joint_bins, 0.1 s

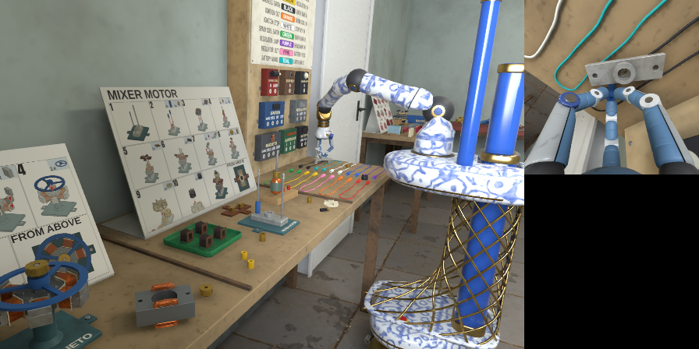R joints -5 68 -49 72 48 59 -63, 599 -222 40, -1 -8 -100, 96 28 -3, 10, tips 0 -14 146, 10 6 146, -12 6 146. Torso joints 555. Base. Camera -82 1615 412, 48 -84 -25, -87 -50 3

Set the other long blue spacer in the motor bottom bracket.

127 123 126 130 126 131 128 0 128 128 128 128 128 128 128 128 128 128 128 128 128
